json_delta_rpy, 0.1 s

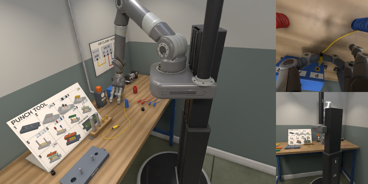R 425 -304 36, 9 -3 -100, 21 98 0, 6, tips 0 -19 156, 30 94 176, 0 11 158, -30 108 170. Base. Camera 142 784 693, 11 -86 -50, -99 -9 -6

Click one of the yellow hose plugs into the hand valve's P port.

{"arm": {"position": {"x": 2.9, "y": -1.4, "z": 0.6}, "rotation": {"roll": -0.7, "pitch": -0.2, "yaw": -1.1}, "grip": 0.00}}
